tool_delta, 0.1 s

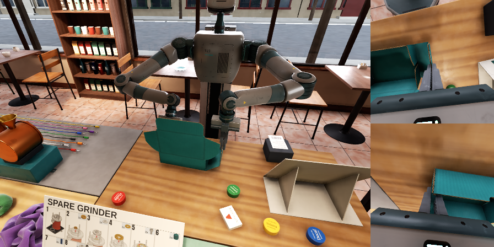R -111 719 851, -14 84 -53, 96 0 -27, 9. L 183 645 752, 1 100 0, 96 -1 -26, 2. Base. Camera 756, 0 56 83, 100 1 0

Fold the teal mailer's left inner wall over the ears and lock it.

R502501503500501500495 L500472479501500500498
